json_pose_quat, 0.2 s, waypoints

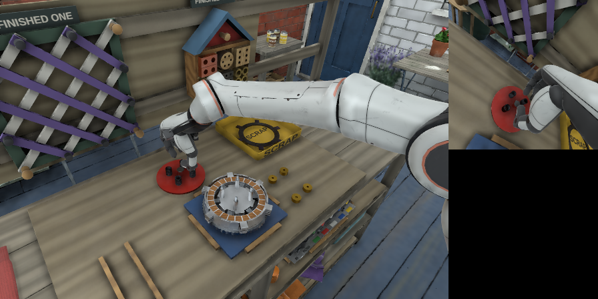R 777 97 79, -1 0 -100, 100 3 -1, 18, tips 24 39 155, 24 94 157, 8 61 105, -14 57 93, -30 56 84. Base. Camera 238 390 614, 59 -51 -63, -63 -77 3
{"arm": {"position": [0.777, 0.097, 0.079], "rotation": [0.004, -0.695, -0.719, 0.002], "gripper": 0.018, "thumb": [0.024, 0.039, 0.155], "index": [0.024, 0.094, 0.157], "middle": [0.008, 0.061, 0.105], "ring": [-0.014, 0.057, 0.093], "little": [-0.030, 0.056, 0.084]}, "base": [0.000, 0.000, 0.000]}

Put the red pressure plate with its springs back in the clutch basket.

{"arm": {"position": [0.779, 0.096, 0.069], "middle": [0.008, 0.062, 0.105], "ring": [-0.014, 0.057, 0.094]}}
